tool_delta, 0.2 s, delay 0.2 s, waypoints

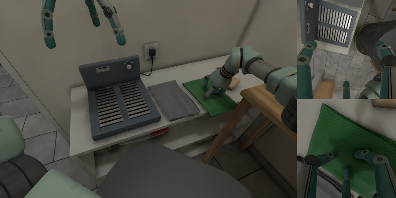R 306 479 531, -11 95 29, 33 31 -89, 45, tips 0 -31 147, 27 15 146, -26 15 146. L -133 120 331, 0 100 0, 91 0 -42, 142, tips 0 82 147, 71 -41 147, -71 -41 147. Head 25 45. Camera 1124, 0 71 71, 100 0 0

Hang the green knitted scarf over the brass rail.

R486537492474500500503t500500500i501503501m498502501 L499500500500500500500
